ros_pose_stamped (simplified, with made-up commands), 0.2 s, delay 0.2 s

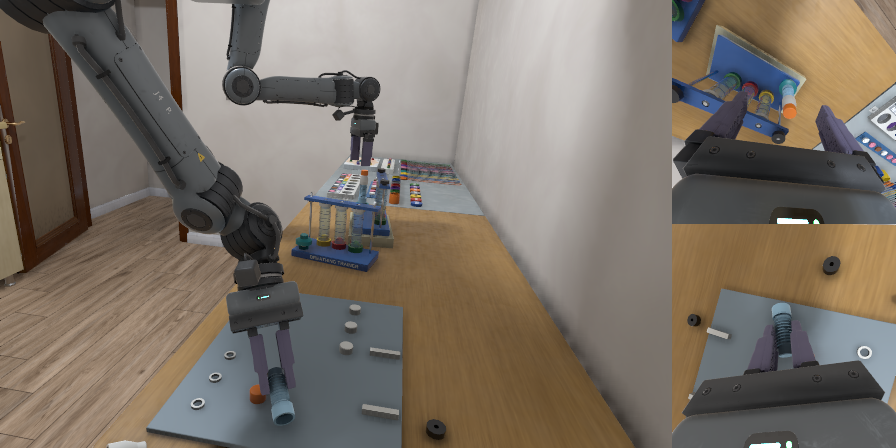R 301 -469 60, 35 -51 -79, -90 -42 -13, 22. L 310 386 222, 0 0 -100, -42 91 0, 94. Base. Camera 425 -903 428, -13 94 -31, 99 16 6
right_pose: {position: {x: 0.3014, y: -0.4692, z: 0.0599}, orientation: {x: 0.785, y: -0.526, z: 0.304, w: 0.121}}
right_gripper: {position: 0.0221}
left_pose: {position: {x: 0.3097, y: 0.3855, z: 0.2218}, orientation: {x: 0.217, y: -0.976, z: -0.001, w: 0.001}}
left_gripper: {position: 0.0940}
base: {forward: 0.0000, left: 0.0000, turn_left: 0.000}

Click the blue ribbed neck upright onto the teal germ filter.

right_pose: {position: {x: 0.2818, y: -0.3648, z: 0.0700}, orientation: {x: 0.766, y: -0.603, z: 0.219, w: 0.048}}
right_gripper: {position: 0.0003}
left_pose: {position: {x: 0.3095, y: 0.3856, z: 0.2219}, orientation: {x: 0.217, y: -0.976, z: -0.001, w: 0.000}}
